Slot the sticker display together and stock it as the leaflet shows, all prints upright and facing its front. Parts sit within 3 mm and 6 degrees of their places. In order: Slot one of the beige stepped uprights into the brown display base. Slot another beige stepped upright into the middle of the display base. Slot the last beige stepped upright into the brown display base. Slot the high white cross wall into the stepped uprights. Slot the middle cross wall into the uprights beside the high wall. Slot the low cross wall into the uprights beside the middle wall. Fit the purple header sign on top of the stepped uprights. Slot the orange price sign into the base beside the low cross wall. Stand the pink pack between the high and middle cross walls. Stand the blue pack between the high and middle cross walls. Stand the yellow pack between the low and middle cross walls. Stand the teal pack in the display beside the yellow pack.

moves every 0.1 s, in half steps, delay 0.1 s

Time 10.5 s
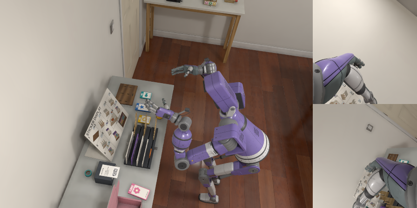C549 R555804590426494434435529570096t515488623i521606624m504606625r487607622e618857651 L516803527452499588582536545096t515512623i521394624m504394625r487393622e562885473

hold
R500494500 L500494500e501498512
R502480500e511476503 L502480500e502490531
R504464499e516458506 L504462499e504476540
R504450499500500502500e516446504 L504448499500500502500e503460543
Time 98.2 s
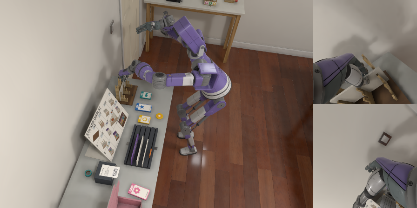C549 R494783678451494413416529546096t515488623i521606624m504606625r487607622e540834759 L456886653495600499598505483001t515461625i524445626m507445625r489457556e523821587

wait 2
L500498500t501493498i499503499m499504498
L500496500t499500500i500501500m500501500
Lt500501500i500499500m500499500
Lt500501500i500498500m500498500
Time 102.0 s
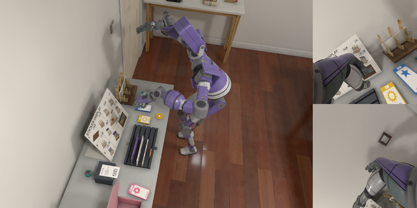C549 R494784678451494413416529545096t515488623i521606624m504606625r487607622e540834759 L495870568491600501598509483017t515469624i524437625m507437626r490460566e586819526

L523500389
L524502391
L524500393500500500500
L522500391500500502500
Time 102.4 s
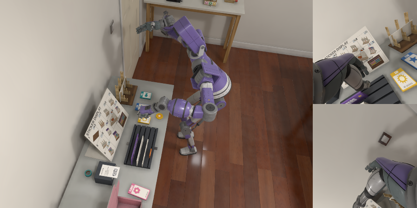C549 R494783678451494413416529545096t515488623i521606624m504606625r487607622e540834759 L500870545490599501598510483017t515469624i524437625m507437626r490460566e600824525

L521504389
L514514391
L505524391500500500500
L490536397500500502500
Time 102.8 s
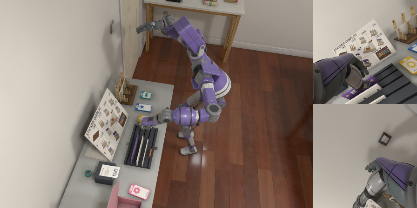C549 R494783678451494413416529545096t515488623i521606624m504606625r487607622e540834759 L504872523489599502598511483017t515469624i524437625m507437626r490460566e606826525

L479546402
L468558413
L462564423e416490503
L462558440e414498511
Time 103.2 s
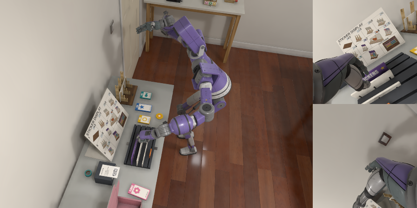C549 R494783678451494413416529546096t515488623i521606624m504606625r487607622e540834759 L500882503488599503598512483017t515469624i524437625m507437626r490460566e597824525

L466542455e429512514
L481528476
L493512489
L498502499499500502500
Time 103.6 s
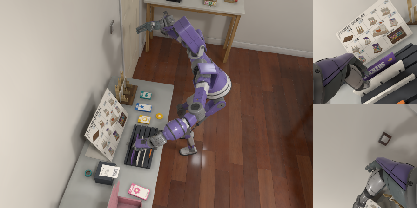C549 R494784678451494413416529546096t515488623i521606624m504606625r487607622e540834759 L494890495488599503598512483017t515469624i524437625m507437626r490460566e582826527

hold
hold
hold
L500514500
L499528502
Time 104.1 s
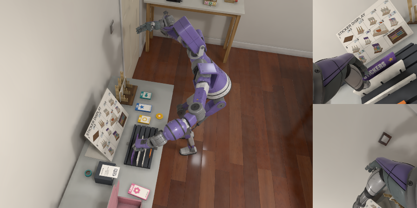C549 R494783678451494413416529545096t515488623i521606624m504606625r487607622e540834759 L494890495487599502598513483017t515469624i524437625m507437626r490460566e582826527

L499534502500500498500
L498530500t500498500i500502500m500502499
L498518500t500496499i500501500m499503499
L497508503t501492498i499503499m499503499r500499498
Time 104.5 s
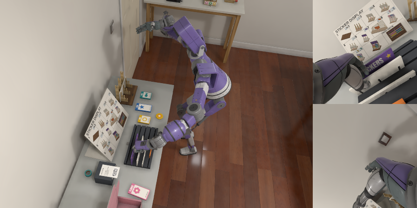C549 R494783678451494413416529545096t515488623i521606624m504606625r487607622e540834759 L494896495488599502598512483016t515469624i524438625m507439625r490460566e580828527

L498504500t501489497i499505499m500504499r500500497
Lr500500497
Lr500500497
Li500502499m500503499r500500497
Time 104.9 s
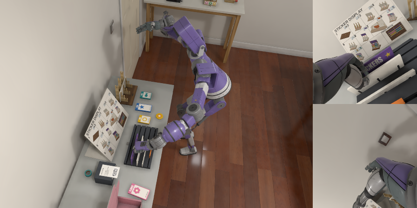C549 R494783678451494413416529545096t515488623i521606624m504606625r487607622e540834759 L494897496488599502598512483003t516461622i523442624m506443624r490460563e579829528

Lt500495499m499504499r500500497
Lr500500497
Lr500499497
Lt500494498i500502500
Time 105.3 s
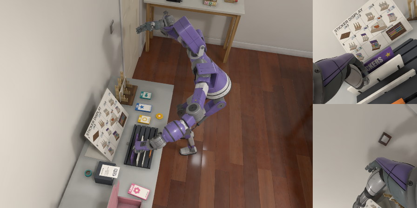C549 R494783678451494413416529546096t515488623i521606624m504606625r487607622e540834759 L494897496488599502598512483003t516461623i523443624m506443624r490460559e579829528

Lm500504498r500499498
Lr500499499
hold
Li499503499r500499499
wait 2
L500494500
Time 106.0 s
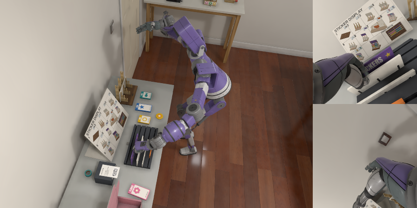C549 R494783678451494413416529545096t515488623i521606624m504606625r487607622e540834759 L494897496488599502598512483002t516461623i523443624m506443624r490457556e579829528

L502488500
hold
hold
hold
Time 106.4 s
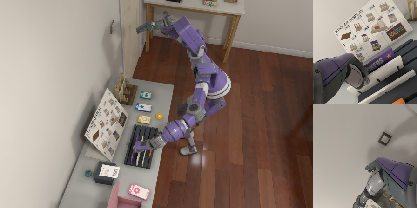C549 R494783678451494413416529545096t515488623i521606624m504606625r487607622e540834759 L494896495488599502598512483002t515461623i523443624m506444624r490457556e580828527

L500478500t501492497m500505498
L500462500t501491497i500503499m500506498
L500466500
L500486500i500504499
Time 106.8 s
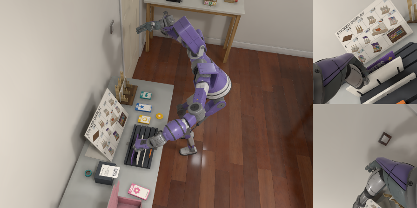C549 R494783678451494413416529545096t515488623i521606624m504606625r487607622e540834759 L494891496488599502598512483002t516461623i523443624m506444624r490457556e581827527

Lt501490497
L500500500
hold
hold
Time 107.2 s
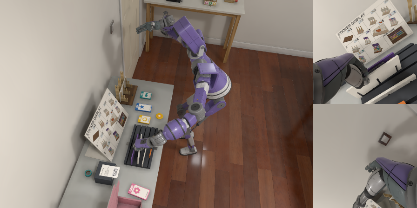C549 R494783678451494413416529545096t515488623i521606624m504606625r487607622e540834759 L494890496488599502598512483002t516460623i524443625m506445624r490457556e582826527

Li499506498m500506497
L503488505
L511466512
L525444527
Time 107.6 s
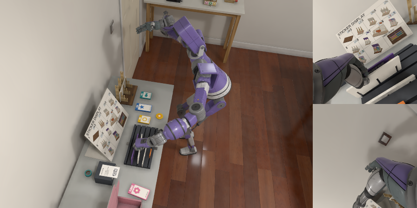C549 R494784678451494413416529545096t515488623i521606624m504606625r487607622e540834759 L494889496488599502598512483002t516461623i524443625m507445624r490457556e583826527

L542434543502500501500
L551432561
L548434575502502501500
L532448585502502501500
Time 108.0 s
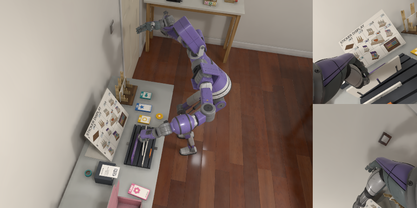C549 R494783678451494413416529545096t515488623i521606624m504606625r487607622e540834759 L503875506487599502598513483002t516461623i524444625m507445624r490457556e598825525

L514462597503502503500
L498480606503502503500
L488492608503502503500
L480498608505504503500
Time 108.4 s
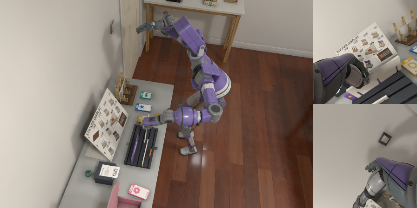C549 R494783678451494413416529545096t515488623i521606624m504606625r487607622e540834759 L505868526485599503597515482002t516461623i524444625m507445624r490457556e608826525

L476500609
L476500607505502503500t500489496i499504499
L478500609503502503500
L480500606503502503500
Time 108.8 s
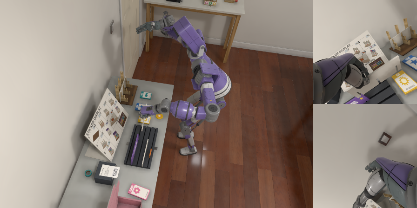C549 R494783678451494413416529546096t515488623i521606624m504606625r487607622e540834759 L499868549483598506597518481002t516461623i523443625m507445624r490457556e604825525

L478500609503502503500
L478500607503502503500
L478500607505502503500e433486505
L478500607505502503500e426480510
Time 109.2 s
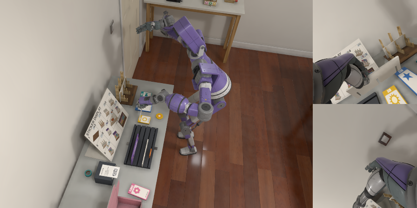C549 R494783678451494413416529546096t515488623i521606624m504606625r487607622e540834759 L495868571481598507596520480002t516461623i523443625m507445624r490457556e594824525

L478498609503502503500
L478500607503502503500
L477500605503502503500
L474502608503502503500
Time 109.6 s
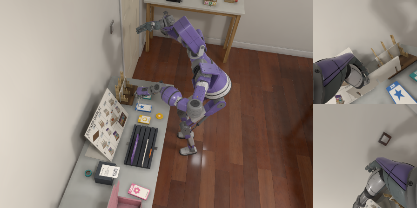C549 R494784678451494413416529546096t515488623i521606624m504606625r487607622e540834759 L489868594479597510595523479002t516461623i523443625m507445624r490457556e577820528

L469504605503502503500
L460506601503502503500e402498560
L447510594503500505500e407500565
L437514586
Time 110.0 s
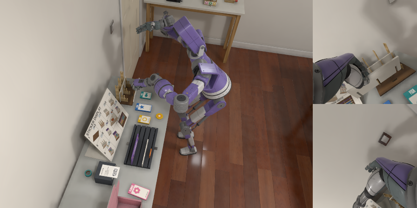C549 R494783678451494413416529546096t515488623i521606624m504606625r487607622e540834759 L482869615477597511594525478002t516461623i523443625m507445624r490457556e557820538

L429520578503502503500
L429520563
L438520547
L455512528
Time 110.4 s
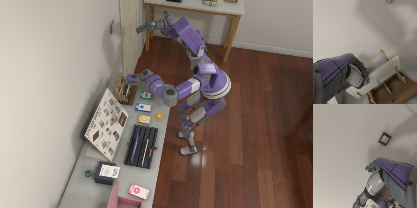C549 R494783678451494413416529546096t515488623i521606624m504606625r487607622e539834759 L468873630476596513594527477002t516461623i523443625m507445624r490457556e541822551

L478506512500500502500
L492500502
hold
L500500498500500502500
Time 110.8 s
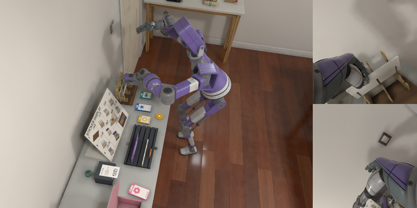C549 R494783678451494413416529546096t515488623i521606624m504606625r487607622e540834759 L463874633475596513593528477002t516461623i523443625m507445624r490457556e537824556

hold
Lt501488496i499506498m499505498
hold
hold
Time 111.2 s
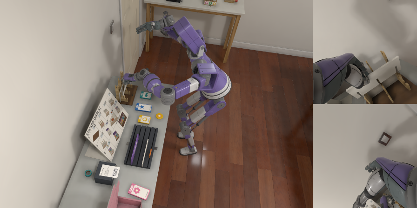C549 R494783678451494413416529545096t515488623i521606624m504606625r487607622e540834759 L463875633474596513593528477002t516460623i523443625m506445624r490457556e537824556

L488520501503502497500e496502507
L478538502505502495500
L482550501505502495500
L494552501
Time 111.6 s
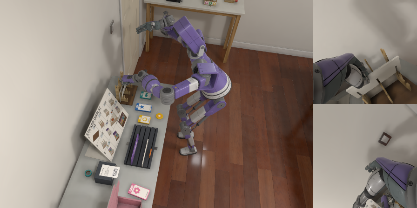C549 R494784678451494413416529546096t515488623i521606624m504606625r487607622e540834759 L460880633477596516594527477001t516460623i523443625m506444624r490457556e536825557

L500534500
L502514500
hold
L500502500
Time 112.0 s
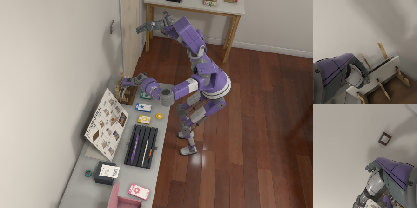C549 R494783678451494413416529546096t515488623i521606624m504606625r487607622e540834759 L460886633477596517594526477001t516460623i523443625m506444624r490457556e536830558

hold
hold
hold
L500502502499500502500
L500504502499498502500
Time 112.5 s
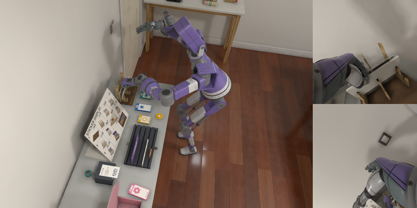C549 R494783678451494413416529545096t515488623i521606624m504606625r487607622e540834759 L460886633477596516594526477001t516460623i523443625m506444624r490457556e536830558

L500510502
L500514500
L500512500
L500506500
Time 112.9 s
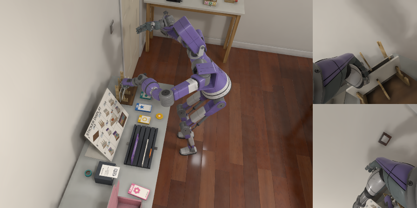C549 R494783678451494413416529546096t515488623i521606624m504606625r487607622e540834759 L460888633476596516594527478001t516460623i523443625m506444624r490457556e536832559

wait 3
Lt500494498i500503499m500503499
L500498500t499500500i500501500m500501500
Lt500501500i500499500m500499500
Lt500501500i500498500m500498500
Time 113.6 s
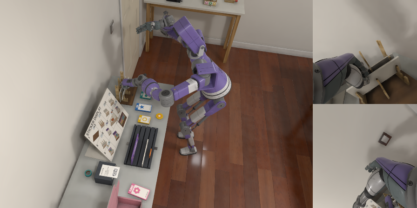C549 R494783678451494413416529545096t515488623i521606624m504606625r487607622e540834759 L460888634476596516594527478003t516462624i524443625m506444625r490457556e536832559

Lt500502500i500497500m500497500
hold
hold
L500496500t500502500m500499500r500502504
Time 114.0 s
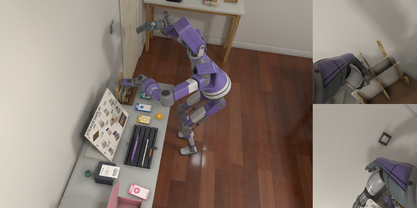C549 R494783678451494413416529545096t515488623i521606624m504606625r487607622e540834759 L460888634476596516594527478008t516464624i524440625m506441625r490457556e536832559

L500480500t499503500m500499500r500503506
L500460500m500499500r500502508e501472496
L500454500e501466496
L500462500m500499500r500500504e500472498
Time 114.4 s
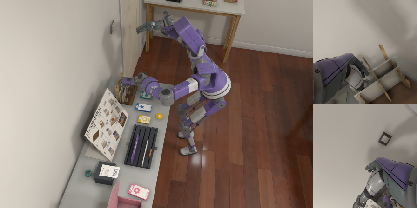C549 R494783678451494413416529545096t515488623i521606624m504606625r487607622e540834759 L460883634476596516594527478012t515467624i524440625m506440625r490460563e536830558

L500478500
L500488500
hold
hold
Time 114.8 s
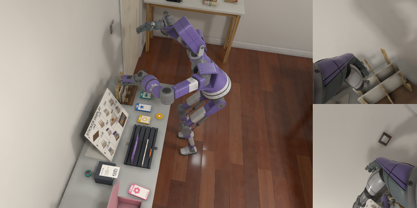C549 R494783678451494413416529546096t515488623i521606624m504606625r487607622e540834759 L460879633476596516594527478012t515467624i524440625m506439625r490460565e536826558

L500500500
hold
L501500496t500503501i500497500m500497501
L509500469
L519502437498498499500m500498500
L525504411497498497500t500501500
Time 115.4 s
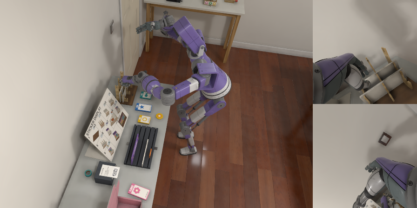C549 R494784678451494413416529545096t515488623i521606624m504606625r487607622e540834759 L461879629476596515594527478017t515469625i524437625m506437626r490460566e537826556

L528504400497498495500e557484438
L528502400e561482441
L530502399497498497500
L530504399497498495500
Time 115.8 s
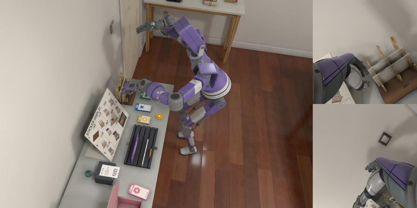C549 R494783678451494413416529545096t515488623i521606624m504606625r487607622e540834759 L467879609478597513595524478018t515470625i524437625m506437625r490460566e549824544

L530506398497498495500
L528504400497498495500
L530504398e567488464
L530504398497498495500
